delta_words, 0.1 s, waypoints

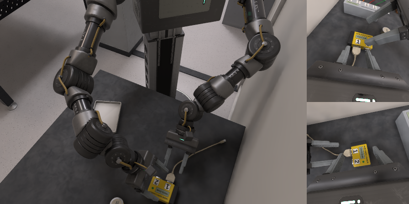R 22 751 201, 60 77 -23, -36 0 -93, 87. L 73 773 264, -29 59 -76, -93 0 36, 47. Base. Camera 1687, 0 82 58, 100 0 0

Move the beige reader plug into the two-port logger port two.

R left 1 tipaway 0 L right 1 tipaway 0 B500500500
